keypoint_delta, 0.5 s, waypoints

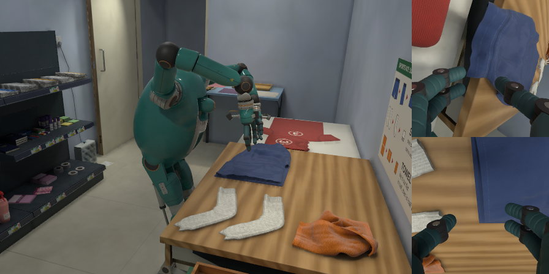R 188 454 1236, 17 98 -4, 29 -1 96, 59, tips 0 -38 146, 12 37 147, -12 38 146. L 310 577 1711, 10 64 -76, 6 -77 -64, 35, tips 0 26 146, 12 -26 147, -12 -26 147. Base. Camera 1476, 1 33 94, 100 -3 0

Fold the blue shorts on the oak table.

R500500500498500497501500505t500500500i500500500m500500500 L467531500546480500532492496t500500500i500500500m500501500 B500500500
